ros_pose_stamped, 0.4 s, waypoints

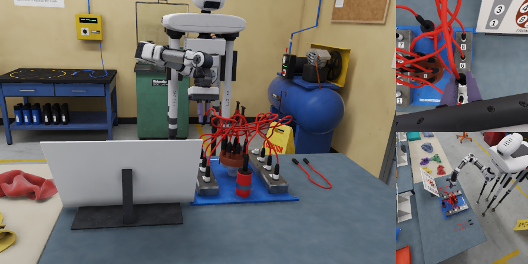R 766 -86 247, 36 1 -93, 25 -97 8, 16. Base. Camera 1907 -282 605, -93 14 -33, 14 99 4
pose: {position: {x: 0.7661, y: -0.0855, z: 0.2469}, orientation: {x: 0.974, y: 0.131, z: 0.184, w: 0.017}}
gripper: {position: 0.0158}
base: {forward: 0.0000, left: 0.0000, turn_left: 0.000}

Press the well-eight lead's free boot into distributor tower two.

pose: {position: {x: 0.7029, y: 0.0472, z: 0.2284}, orientation: {x: 0.965, y: -0.070, z: 0.250, w: 0.042}}
gripper: {position: 0.0000}
base: {forward: -0.0001, left: 0.0000, turn_left: 0.000}
